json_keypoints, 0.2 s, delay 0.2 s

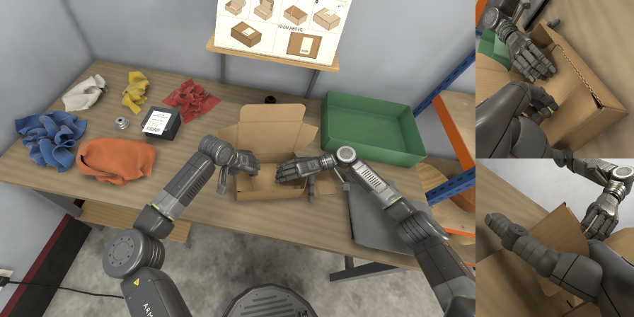R 575 -88 -9, 17 50 -85, -19 86 47, 47, tips 118 39 55, 22 106 124, 5 95 125, -13 87 121, -29 103 103. L 584 101 61, 28 6 -96, 7 99 8, 55, tips 15 -13 125, 21 -85 126, 4 -82 126, -13 -81 122, -28 -82 109. Base. Camera 211 214 734, 54 -14 -83, -16 -99 6
{"right": {"points": [555.2, -148.0, 93.3, 581.6, -117.1, -24.5, 568.7, -59.3, 6.9], "thumb": [118.0, 38.6, 54.6], "index": [21.5, 106.0, 124.1], "middle": [4.6, 95.0, 125.0], "ring": [-12.6, 87.2, 121.5], "little": [-29.1, 103.0, 102.7]}, "left": {"points": [550.6, 93.1, 176.4, 586.9, 138.1, 64.7, 581.8, 63.1, 58.3], "thumb": [15.2, -13.2, 124.5], "index": [20.9, -85.2, 125.6], "middle": [3.9, -81.9, 125.7], "ring": [-12.6, -81.1, 121.8], "little": [-27.6, -81.6, 109.0]}, "base": [0.0, 0.0, 0.000]}

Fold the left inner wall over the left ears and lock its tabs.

{"right": {"points": [554.8, -149.3, 79.6, 578.4, -116.4, -38.3, 566.2, -58.9, -5.5], "thumb": [118.0, 38.6, 54.5], "index": [22.2, 107.5, 122.9], "middle": [4.6, 95.0, 125.1], "little": [-27.9, 104.0, 102.7]}, "left": {"points": [553.1, 94.2, 165.8, 589.1, 136.8, 54.0, 584.5, 67.3, 47.8], "thumb": [15.2, -18.5, 124.5], "index": [21.0, -85.4, 125.6], "middle": [3.9, -81.2, 125.6], "ring": [-12.6, -73.6, 121.8], "little": [-27.6, -72.9, 109.0]}}
